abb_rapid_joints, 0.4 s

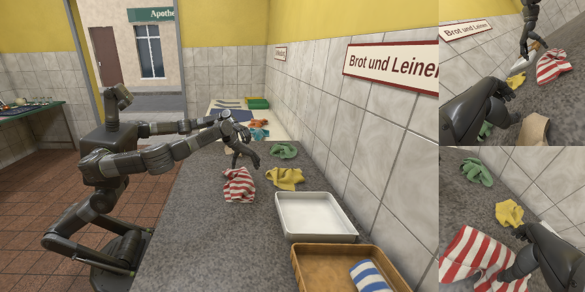R joints 118 23 -98 68 -100 67 -136, 694 -116 98, 0 0 -100, 100 8 0, 90, tips 15 -6 124, 21 99 125, 4 99 125, -13 100 121, -27 97 106. L joints 90 31 -53 49 112 -64 -55, 718 169 87, 22 -41 -88, -42 77 -47, 32, tips 15 -23 124, 21 -70 125, 4 -70 125, -12 -71 122, -28 -73 109. Torso joints 169. Base. Camera 564 -1005 604, 1 91 -41, 100 -3 -3
T_ROB_R: MoveAbsJ [117.8,23.5,-98.5,68.1,-99.5,66.5,-136.1], vmax, fine, tool0;
T_ROB_R: g_MoveTo 89.9;
T_ROB_R: Set_thumb [14.8,-5.7,124.1];
T_ROB_R: Set_index [21.0,98.9,125.2];
T_ROB_R: Set_middle [3.9,99.5,125.5];
T_ROB_R: Set_ring [-12.6,99.7,121.4];
T_ROB_R: Set_little [-27.0,96.5,106.2];
T_ROB_L: MoveAbsJ [89.8,30.5,-52.7,49.0,112.1,-64.3,-55.1], vmax, fine, tool0;
T_ROB_L: g_MoveTo 31.9;
T_ROB_L: Set_thumb [15.1,-23.4,124.3];
T_ROB_L: Set_index [20.9,-70.2,125.5];
T_ROB_L: Set_middle [4.2,-70.4,125.2];
T_ROB_L: Set_ring [-12.2,-70.7,121.6];
T_ROB_L: Set_little [-27.7,-73.0,109.4];
Set_torso [169.0];
Set_base [0.0,0.0,0.0];

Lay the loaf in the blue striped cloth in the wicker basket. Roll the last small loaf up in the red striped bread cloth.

T_ROB_R: MoveAbsJ [117.6,22.9,-98.6,67.4,-99.7,66.5,-135.8], vmax, fine, tool0;
T_ROB_R: g_MoveTo 80.3;
T_ROB_R: Set_thumb [14.8,0.3,124.1];
T_ROB_R: Set_index [21.0,92.9,125.2];
T_ROB_R: Set_middle [3.9,94.5,125.5];
T_ROB_R: Set_ring [-12.6,93.7,121.3];
T_ROB_R: Set_little [-28.0,94.5,107.2];
T_ROB_L: g_MoveTo 32.1;
T_ROB_L: Set_thumb [15.0,-23.3,124.8];
T_ROB_L: Set_index [21.1,-70.8,124.7];
T_ROB_L: Set_middle [3.7,-70.9,125.5];
T_ROB_L: Set_little [-27.6,-73.0,109.4];
Set_base [0.0,-0.1,0.0];
